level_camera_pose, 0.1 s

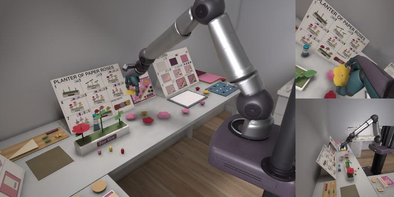R -88 450 1013, 0 100 2, -61 -2 79, 43, tips 15 7 124, 15 87 125, 7 43 71, -10 40 64, -22 40 58. Base. Camera 645, -1 44 90, 100 2 0
R478612503500600502439498579043t500500500i500500500m500500500r500500500l500500500 B500500500

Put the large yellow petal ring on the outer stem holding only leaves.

R469605489500600501437499577041t501502500i500498500m500500501r500500501
